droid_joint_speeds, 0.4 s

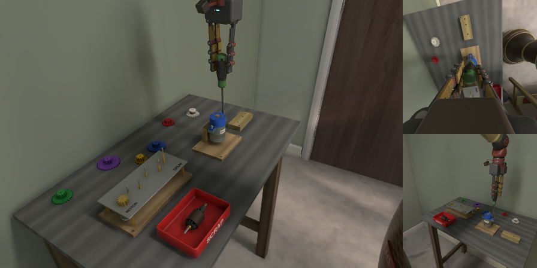R joints 32 27 28 64 1 61 82, 621 -364 263, 0 1 -100, -92 40 0, 32. Torso joints 260. Camera 440 419 550, 26 -80 -55, -96 -29 -3

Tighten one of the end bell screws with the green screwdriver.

[0.00, -0.01, -0.01, 0.02, -0.01, -0.01, 2.07, 1.00, 0.000]
